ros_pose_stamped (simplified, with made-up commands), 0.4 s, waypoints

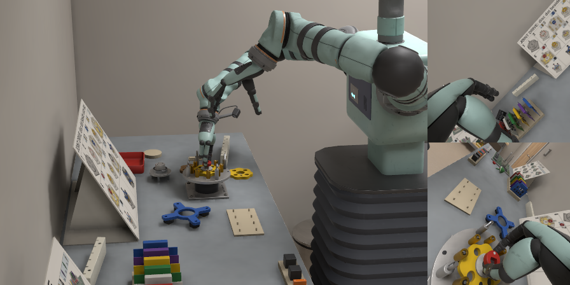R 447 -252 100, 0 0 -100, 37 93 0, 12, tips 13 22 105, 12 56 106, 6 37 57. L 437 239 404, 0 0 -100, -100 0 0, 81, tips 13 10 103, 18 -89 104, 3 -90 105. Base. Camera 646 1688 859, -11 -94 -34, -99 11 0
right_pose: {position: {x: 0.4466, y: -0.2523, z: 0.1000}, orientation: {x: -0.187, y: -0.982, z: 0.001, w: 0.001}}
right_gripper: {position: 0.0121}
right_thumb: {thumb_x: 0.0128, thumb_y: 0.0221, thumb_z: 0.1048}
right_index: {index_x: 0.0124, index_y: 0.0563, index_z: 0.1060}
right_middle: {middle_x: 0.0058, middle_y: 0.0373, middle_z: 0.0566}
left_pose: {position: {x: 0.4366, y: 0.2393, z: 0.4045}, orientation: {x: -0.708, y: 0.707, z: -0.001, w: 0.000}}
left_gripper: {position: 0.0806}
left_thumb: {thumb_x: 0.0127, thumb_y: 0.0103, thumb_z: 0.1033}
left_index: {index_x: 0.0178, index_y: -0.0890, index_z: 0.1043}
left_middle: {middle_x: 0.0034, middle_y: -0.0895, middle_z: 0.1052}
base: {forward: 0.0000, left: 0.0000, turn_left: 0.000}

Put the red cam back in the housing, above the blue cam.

right_pose: {position: {x: 0.4469, y: -0.2524, z: 0.0888}, orientation: {x: -0.189, y: -0.982, z: 0.001, w: -0.003}}
right_gripper: {position: 0.0000}
right_thumb: {thumb_x: 0.0131, thumb_y: 0.0289, thumb_z: 0.1030}
right_index: {index_x: 0.0133, index_y: 0.0493, index_z: 0.1047}
right_middle: {middle_x: 0.0058, middle_y: 0.0373, middle_z: 0.0565}
left_pose: {position: {x: 0.4367, y: 0.2392, z: 0.4045}, orientation: {x: -0.708, y: 0.707, z: -0.001, w: 0.001}}
